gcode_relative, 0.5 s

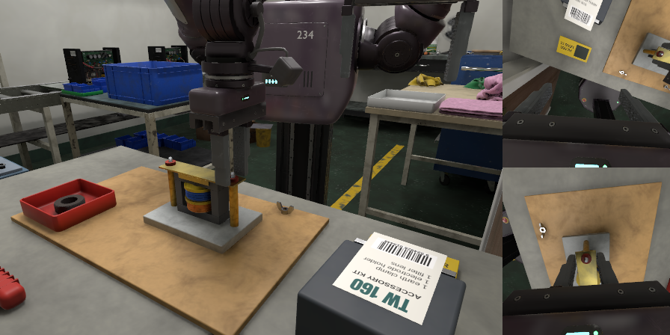R 510 11 110, 0 0 -100, 97 -22 0, 34. L 451 211 251, 0 0 -100, 0 -100 0, 110. Base. Camera 916 186 288, -88 -32 -36, -34 94 -1

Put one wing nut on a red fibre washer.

T1 G91 G1 X-25.7 Y17.4 Z16.6
